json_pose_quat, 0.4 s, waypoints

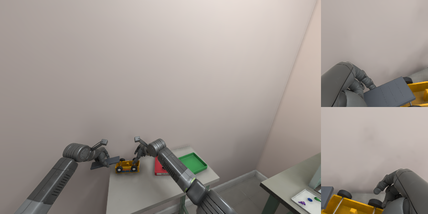R 671 78 898, 2 60 -80, 100 -3 1, 42, tips 15 8 124, 15 85 125, 6 43 74, -10 40 66, -21 39 59. L 657 233 894, 8 -36 -93, -97 -22 0, 25, tips 15 -19 125, 15 -74 125, 6 -45 62, -10 -43 56, -22 -41 51. Base. Camera 124 -9 1392, 95 -12 -30, -12 -99 1
{"right": {"position": [0.671, 0.078, 0.898], "rotation": [0.218, -0.679, -0.662, -0.230], "gripper": 0.042, "thumb": [0.015, 0.008, 0.124], "index": [0.015, 0.085, 0.125], "middle": [0.006, 0.043, 0.074], "ring": [-0.010, 0.040, 0.066], "little": [-0.021, 0.039, 0.059]}, "left": {"position": [0.657, 0.233, 0.894], "rotation": [0.118, 0.768, -0.611, 0.148], "gripper": 0.025, "thumb": [0.015, -0.019, 0.125], "index": [0.015, -0.074, 0.125], "middle": [0.006, -0.045, 0.062], "ring": [-0.010, -0.043, 0.056], "little": [-0.022, -0.041, 0.051]}, "base": [0.000, 0.000, 0.000]}

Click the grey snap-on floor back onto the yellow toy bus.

{"right": {"position": [0.656, 0.047, 0.903], "rotation": [0.222, -0.600, -0.746, -0.186], "gripper": 0.030, "thumb": [0.015, 0.014, 0.124], "index": [0.015, 0.077, 0.125], "ring": [-0.010, 0.041, 0.066], "little": [-0.021, 0.039, 0.060]}, "left": {"position": [0.667, 0.166, 0.892], "rotation": [0.130, 0.723, -0.664, 0.138], "gripper": 0.010, "thumb": [0.017, -0.033, 0.122], "index": [0.016, -0.061, 0.124], "ring": [-0.011, -0.043, 0.056], "little": [-0.021, -0.041, 0.051]}}
